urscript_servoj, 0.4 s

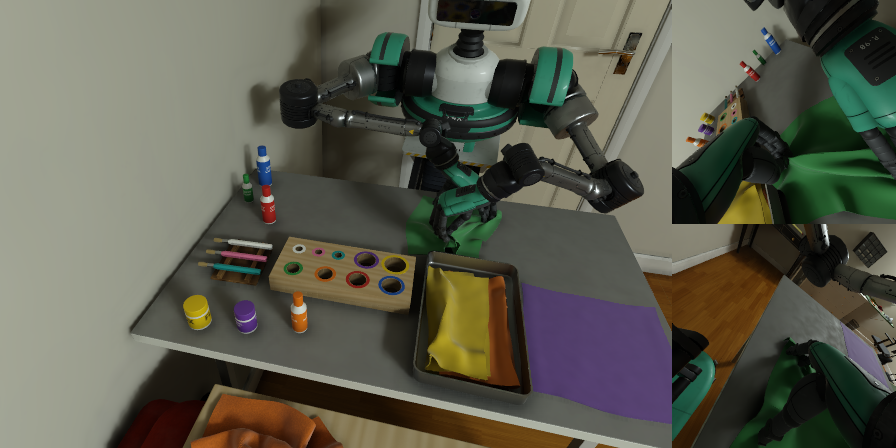R joints 98 36 -95 131 76 -50 10, 320 63 11, 0 0 -100, 5 100 0, 96, tips 15 -18 121, 21 113 121, 4 123 120, -12 106 122, -28 105 102. L joints 66 36 -46 106 85 -84 -32, 478 44 50, 0 0 -100, -2 100 0, 0, tips 12 -48 121, 20 -55 126, 4 -57 126, -13 -49 121, -28 -51 110. Torso joints 165. Base. Camera 1244 29 630, -75 -24 -61, -32 95 1
servoj([1.7147, 0.6345, -1.6570, 2.2803, 1.3204, -0.8746, 0.1752]) # right
rq_move(0) # right
set_thumb([0.015, -0.018, 0.121]) # right
set_index([0.021, 0.113, 0.121]) # right
set_middle([0.004, 0.123, 0.120]) # right
set_ring([-0.012, 0.106, 0.122]) # right
set_little([-0.028, 0.105, 0.102]) # right
servoj([1.1530, 0.6226, -0.8078, 1.8485, 1.4875, -1.4623, -0.5622]) # left
rq_move(255) # left
set_thumb([0.012, -0.048, 0.121]) # left
set_index([0.020, -0.055, 0.126]) # left
set_middle([0.004, -0.057, 0.126]) # left
set_ring([-0.013, -0.049, 0.121]) # left
set_little([-0.028, -0.051, 0.110]) # left
set_torso([0.165])
set_base([0.000, 0.000, 0.0000])

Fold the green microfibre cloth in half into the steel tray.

servoj([1.7120, 0.6280, -1.6602, 2.2729, 1.3197, -0.8754, 0.1732]) # right
rq_move(4) # right
set_thumb([0.015, -0.011, 0.123]) # right
set_index([0.021, 0.103, 0.125]) # right
set_middle([0.004, 0.104, 0.126]) # right
servoj([1.1532, 0.6213, -0.8085, 1.8462, 1.4868, -1.4618, -0.5628]) # left
set_thumb([0.020, -0.076, 0.105]) # left
set_index([0.020, -0.034, 0.116]) # left
set_middle([0.005, -0.044, 0.120]) # left
set_ring([-0.013, -0.050, 0.121]) # left
set_base([0.000, 0.000, -0.0004])
